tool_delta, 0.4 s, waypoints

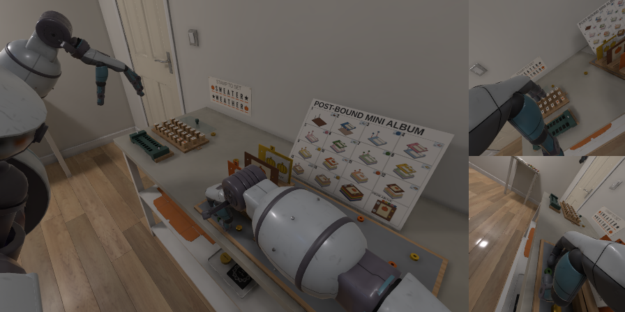R -61 561 489, -1 100 3, -47 -3 88, 12, tips 24 35 133, 26 81 135, 9 55 93. L -423 270 823, 0 100 0, -76 0 -65, 119, tips 21 14 152, 30 -130 154, 6 -130 154. Base. Camera 1353, -2 55 83, 100 3 0

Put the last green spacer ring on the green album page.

R500500500499500500492t500504500i501492500m500500499 L500500500
